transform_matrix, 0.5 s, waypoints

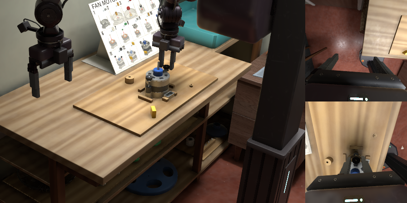R 437 -259 109, 0 0 -100, -99 -15 0, 32. L 401 369 294, 0 0 -100, 0 -100 0, 110. Base. Camera -479 1218 953, 47 -72 -50, -82 -57 6
right matrix: 0.153 -0.988 -0.003 0.437 -0.988 -0.153 -0.001 -0.259 0.000 0.003 -1.000 0.109; gripper: 0.032
left matrix: 1.000 0.001 -0.002 0.401 0.001 -1.000 -0.001 0.369 -0.002 0.001 -1.000 0.294; gripper: 0.110
base: 0.000 0.000 0.000

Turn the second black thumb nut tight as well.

right matrix: 0.146 -0.989 -0.004 0.437 -0.989 -0.146 -0.001 -0.258 0.001 0.004 -1.000 0.109; gripper: 0.000
left matrix: 1.000 0.001 -0.002 0.401 0.001 -1.000 -0.002 0.369 -0.002 0.002 -1.000 0.294
